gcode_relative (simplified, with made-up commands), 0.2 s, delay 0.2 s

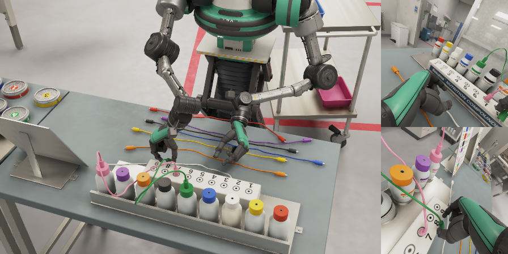R 589 -66 83, 3 17 -98, 6 -98 -17, 16, tips 15 25 125, 15 68 126, 6 44 75, -10 40 66, -21 39 59. L 510 92 59, 70 -50 -51, -58 -81 0, 14, tips 15 -27 125, 15 -68 126, 6 -43 74, -10 -40 66, -22 -39 59. Base. Camera 1528 374 1072, -72 -27 -64, -33 94 -3

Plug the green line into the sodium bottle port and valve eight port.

T1 G91 G1 X0.0 Y0.0 Z0.0 A0.0 B0.0 C0.0 S16.3
T2 G91 G1 X0.0 Y0.0 Z0.0 A0.0 B0.0 C0.0 S13.8
